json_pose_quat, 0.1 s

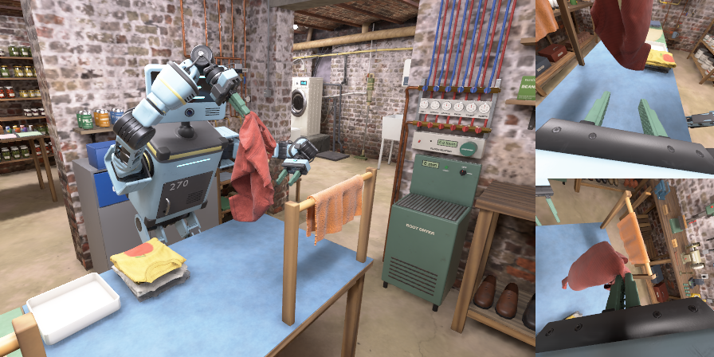R 585 -73 1367, 64 24 -73, 77 -11 63, 4. L 540 183 1064, 13 -88 -46, -99 -9 -12, 50. Base. Camera 1306 -733 1478, -65 69 -32, 73 69 1
{"right": {"position": [0.585, -0.073, 1.367], "rotation": [0.149, 0.666, 0.651, 0.333], "gripper": 0.004}, "left": {"position": [0.540, 0.183, 1.064], "rotation": [0.314, 0.608, -0.599, 0.415], "gripper": 0.050}, "base": [0.000, 0.000, 0.000]}

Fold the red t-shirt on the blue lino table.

{"right": {"position": [0.584, -0.074, 1.367], "rotation": [0.149, 0.666, 0.650, 0.334], "gripper": 0.000}, "left": {"position": [0.540, 0.182, 1.064], "rotation": [0.313, 0.609, -0.600, 0.415]}}
